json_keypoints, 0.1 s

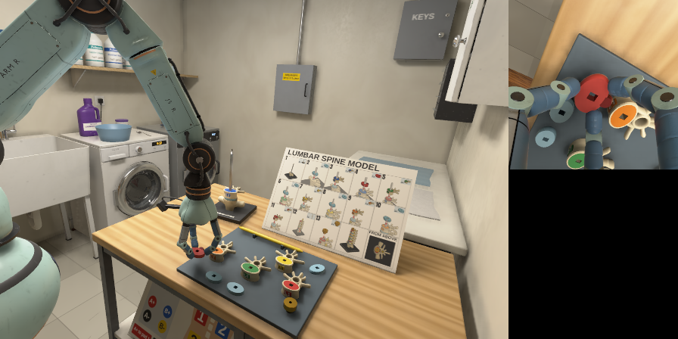R 280 -327 901, -1 1 -100, 98 -18 -1, 32, tips 0 -23 146, 21 12 146, -21 13 146. Base. Camera -236 -671 1314, 89 35 -30, 38 -92 6
{"arm": {"points": [281.0, -328.1, 1020.7, 254.5, -322.7, 901.0, 305.2, -331.9, 900.5], "thumb": [0.0, -23.0, 146.4], "index": [20.8, 12.4, 146.3], "middle": [-20.6, 12.6, 146.0]}, "base": [0.0, 0.0, 0.000]}

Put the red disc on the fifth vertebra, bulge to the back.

{"arm": {"points": [308.5, -331.2, 1060.2, 287.6, -324.9, 940.7, 324.0, -330.8, 939.8], "thumb": [0.0, -14.5, 143.2], "index": [11.1, 6.0, 142.3], "middle": [-11.6, 5.6, 142.0]}}
